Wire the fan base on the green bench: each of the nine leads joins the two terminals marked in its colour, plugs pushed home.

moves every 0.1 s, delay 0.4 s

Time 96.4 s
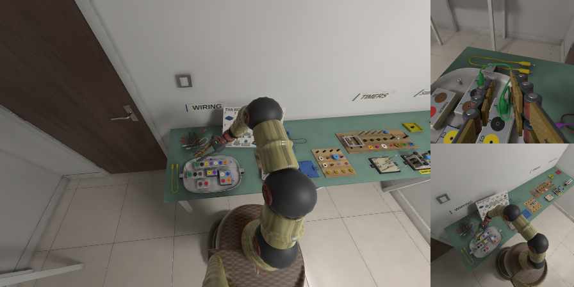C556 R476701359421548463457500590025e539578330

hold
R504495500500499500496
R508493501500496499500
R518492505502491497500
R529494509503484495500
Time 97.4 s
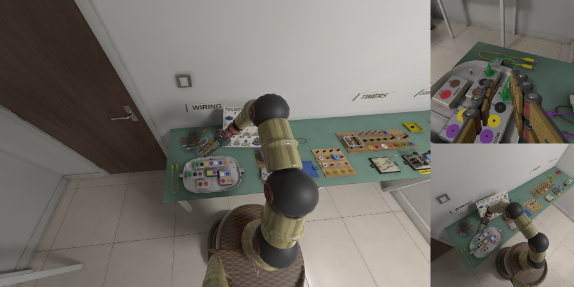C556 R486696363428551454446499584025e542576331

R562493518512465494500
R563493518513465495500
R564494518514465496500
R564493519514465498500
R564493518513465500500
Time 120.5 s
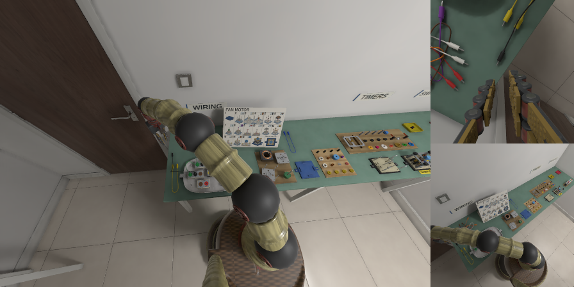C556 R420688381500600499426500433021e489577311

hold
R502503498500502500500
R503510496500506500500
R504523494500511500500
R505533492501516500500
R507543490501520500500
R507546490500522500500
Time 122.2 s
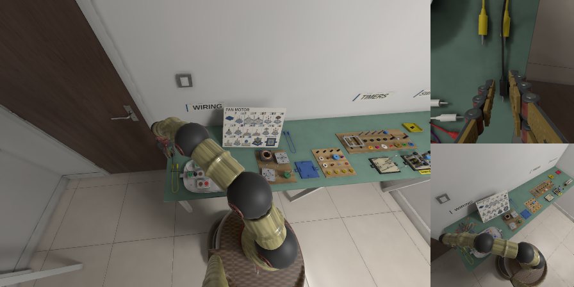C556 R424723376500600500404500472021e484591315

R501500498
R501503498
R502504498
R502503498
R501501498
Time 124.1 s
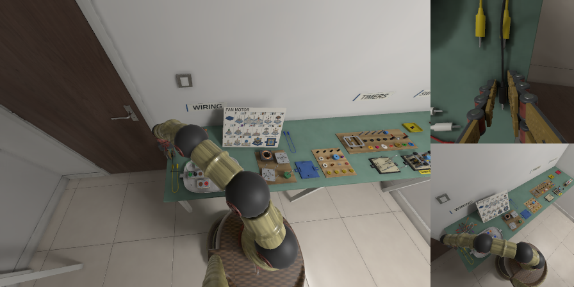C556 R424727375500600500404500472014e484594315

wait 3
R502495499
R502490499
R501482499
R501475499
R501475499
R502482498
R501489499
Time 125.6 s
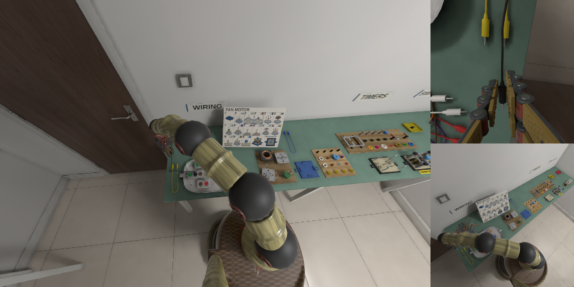C556 R424717375500600500404500472012e486587313

hold
R503492498500503500500
R505484497499507500500
R510470496497513500500
R514458495496520500500
R520447493494526500500
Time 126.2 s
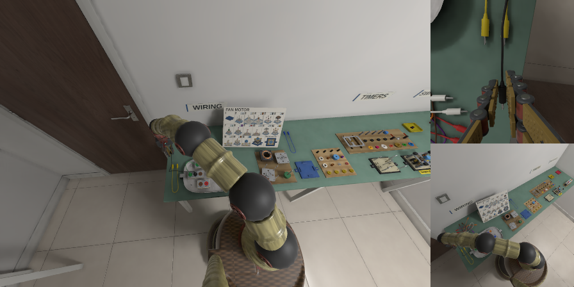C556 R424717375500600500404500473012e486587313

R525442491491531501500
R533445490488534502500
R540454488485535504500
R546466486483535507500
R550474485482534509500
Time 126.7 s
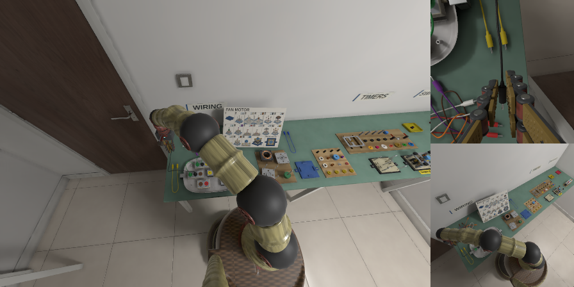C556 R431698373499600493400500506012e492577310

R552477484483533512500
R552479484484533514500
R550483484486533516500
R545491484488531518500
R533507487490527520500
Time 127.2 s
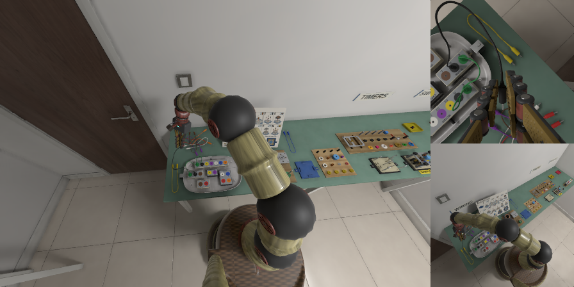C556 R452679367477594473422499563012e512561308

R519524490491523521500
R507536494493518520500
R500540496495515518500
R500541496497511515500
R502542494499509512500
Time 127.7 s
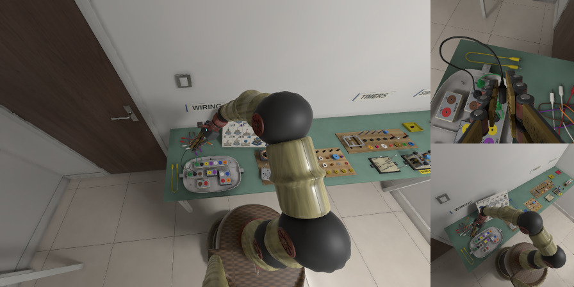C556 R472677360435573478467499594012e534553301

R504539495500505507500
R505533495500502503500
R505524497
R503516496
R502507498
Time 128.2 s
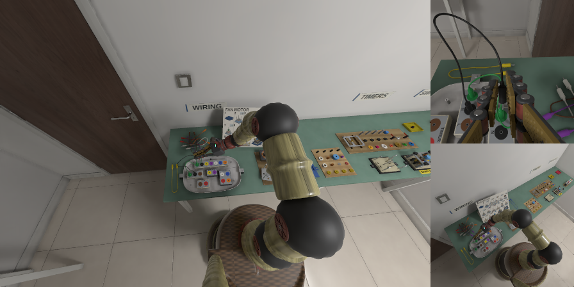C556 R473699357414551490489500599012e539569312

Re499506495
hold
Re499503496
R500499498
hold
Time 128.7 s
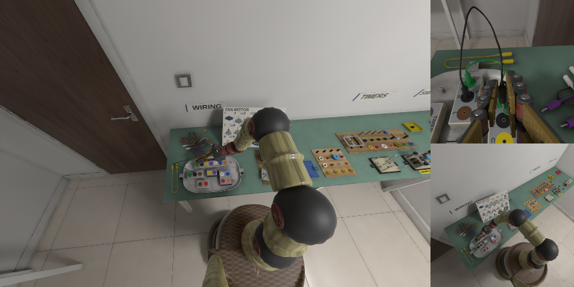C556 R474708356414550491489500599012e540579318

hold
hold
R502501500
R503504500
R504506500
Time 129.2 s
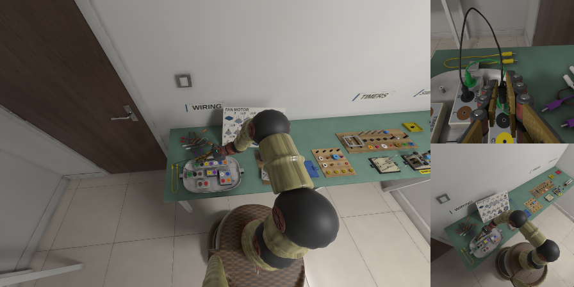C556 R474708356414550491489500599012e540579317

R504505500
hold
hold
hold
hold
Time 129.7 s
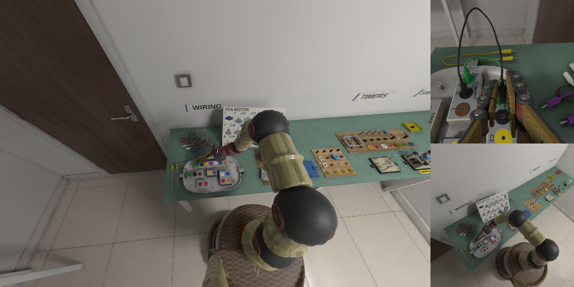C556 R475711357414550491489500599012e540581318

hold
R501499499
R502500499
R505501498
R505503498
R502506498
R498507499
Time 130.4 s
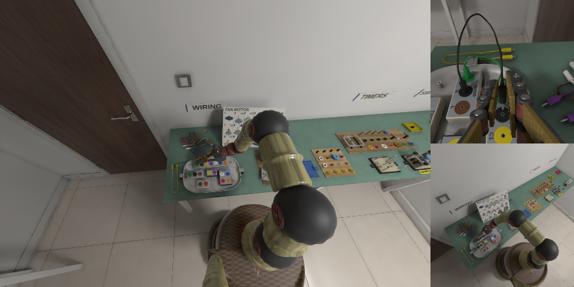C556 R475711357414550491489500599012e541581319

R498506499
R500503498
R502501498500500500497
R504501498
R507500499500500499500
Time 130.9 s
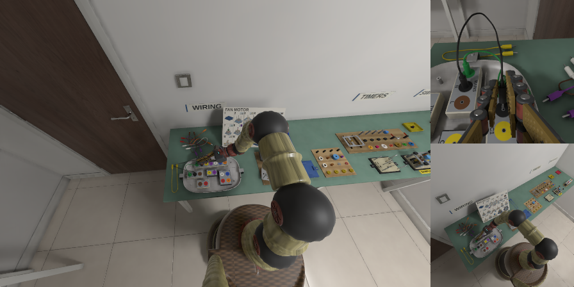C556 R476714357414550491489500599012e541584320

R509500499500500499507
R509500499
R508501499
hold
hold
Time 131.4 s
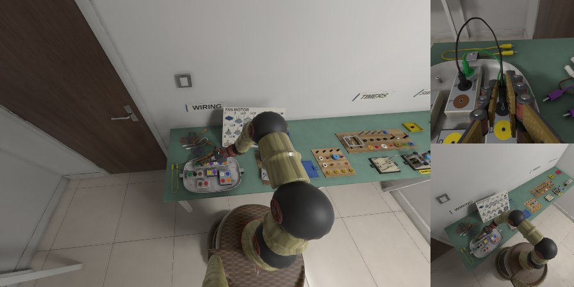C556 R477714357413549491490500599012e542584321

hold
hold
hold
hold
hold
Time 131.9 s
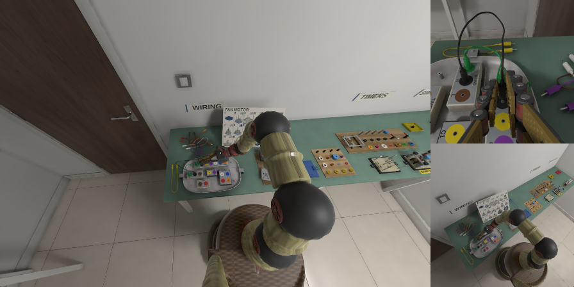C556 R479714357413549491489500599011e543584321

R503500499
R505500499
R506499500
R505499500
R503499499
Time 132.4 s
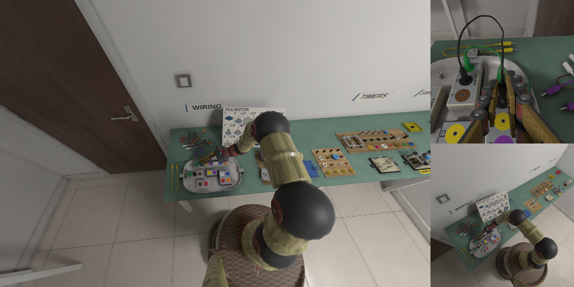C556 R479714357413549491489500599011e543584321

hold
hold
R501498499500500500490
hold
hold
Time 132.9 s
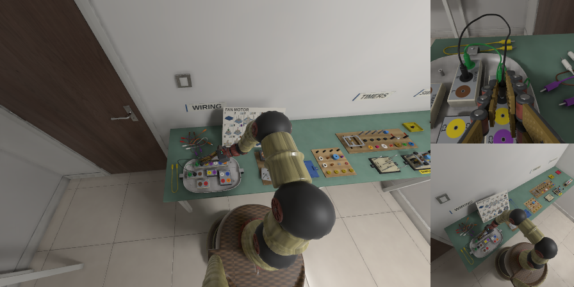C556 R481715357414550491490500599011e544584321

hold
hold
hold
hold
hold
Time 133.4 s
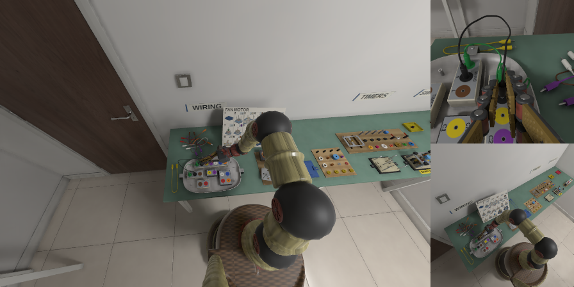C556 R481715357414550491490500599011e544584321

hold
hold
R501499499
R501502499
R501507499
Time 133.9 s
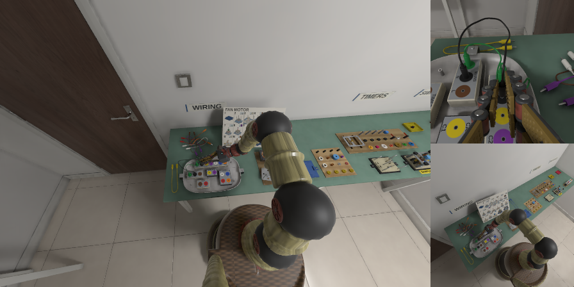C556 R481715357414550491490500599010e544584321

R501510499
R500511499
R500511498
hold
hold
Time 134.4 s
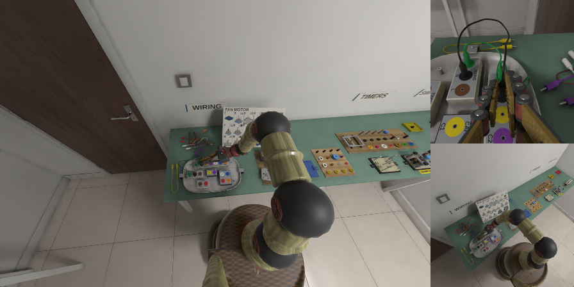C556 R481716358413549491489500599010e544585322

hold
hold
R499504499
R499502499
R500500499
